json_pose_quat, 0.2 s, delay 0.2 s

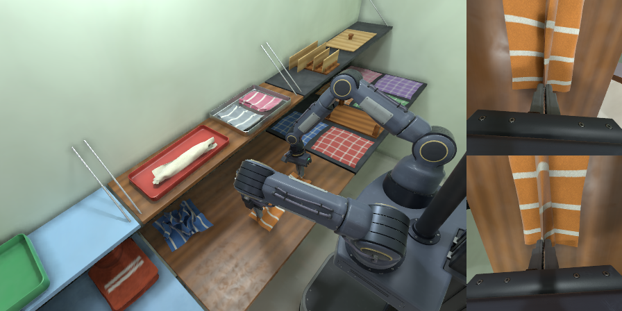R 477 -128 45, -24 0 -97, 97 0 -24, 2. L 484 183 44, -24 0 -97, -97 -1 24, 2. Base. Camera 50 659 1013, 55 -48 -69, -72 -69 -10
{"right": {"position": [0.477, -0.128, 0.045], "rotation": [0.087, -0.700, -0.703, 0.087], "gripper": 0.002}, "left": {"position": [0.484, 0.183, 0.044], "rotation": [0.086, 0.705, -0.699, -0.084], "gripper": 0.002}, "base": [0.000, 0.000, 0.000]}

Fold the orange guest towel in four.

{"right": {"position": [0.486, -0.128, 0.023], "rotation": [0.097, -0.699, -0.702, 0.097], "gripper": 0.000}, "left": {"position": [0.494, 0.183, 0.023], "rotation": [0.098, 0.703, -0.697, -0.099], "gripper": 0.000}}
